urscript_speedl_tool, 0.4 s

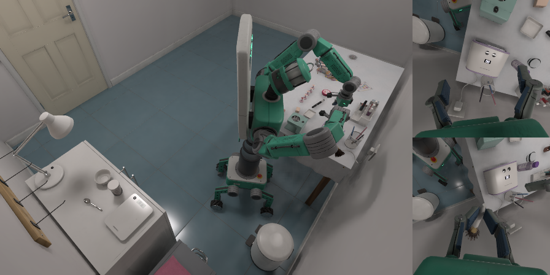R 679 1039 877, 23 93 28, 89 -32 32, 12. L 788 1073 1059, 0 100 0, 15 0 99, 116. Base. Camera 1300, -1 78 63, 100 1 0

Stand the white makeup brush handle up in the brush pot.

speedl(in_tool([-0.005, -0.002, -0.001, 0.00, 0.01, 0.00]), a=5) # right
rq_move(255) # right
speedl(in_tool([-0.001, -0.005, 0.000, 0.00, 0.00, 0.00]), a=5) # left
rq_move(0) # left
set_base([-0.001, -0.001, -0.001])
